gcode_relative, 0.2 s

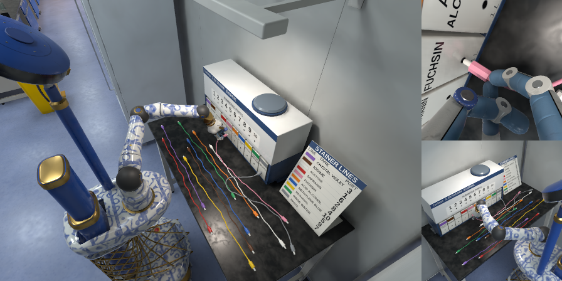R 634 165 897, 45 -4 -89, -89 8 -45, 13, tips 0 28 101, 7 2 144, -7 2 143. Base. Camera 114 -739 1892, 31 64 -70, 88 -47 -3

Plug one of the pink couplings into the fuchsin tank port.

G91 G1 X3.3 Y-0.2 Z0.3 A0.0 B0.0 C0.0 S0.0
